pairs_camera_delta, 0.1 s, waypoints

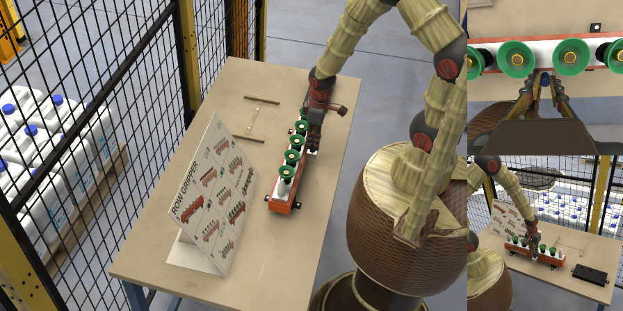R 275 -46 1718, 2 69 72, 31 -69 65, 18. Base. Camera 2136, -2 -69 -72

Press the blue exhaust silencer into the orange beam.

position x=+0 y=+10 z=+7 rotation rx=+0.1 ry=+0.1 rz=+0.2 grip=-9 | base forward=+0 left=+1 turn_left=+0.0
